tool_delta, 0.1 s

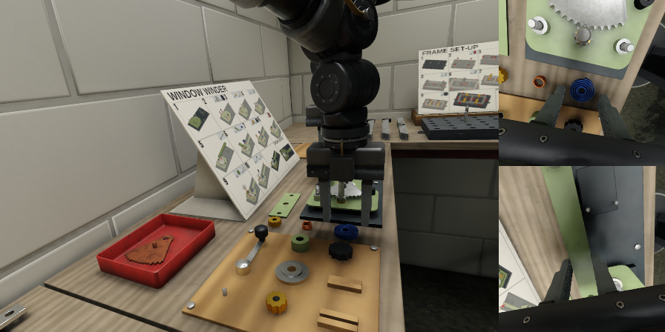R 182 193 662, 0 100 0, 91 1 -42, 29. L 136 230 419, 0 100 0, 91 0 -42, 49. Base. Camera 1126, -3 29 96, 99 11 0

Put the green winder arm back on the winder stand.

R485533484499500500471 L500500500500500500500 B500500500
